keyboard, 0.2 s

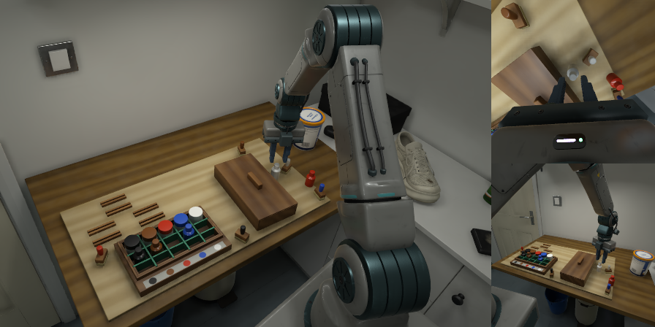R 159 697 847, 0 100 0, 99 0 10, 29. Base. Camera 787, 6 65 76, 100 -9 0

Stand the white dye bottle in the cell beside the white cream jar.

> f9 w1
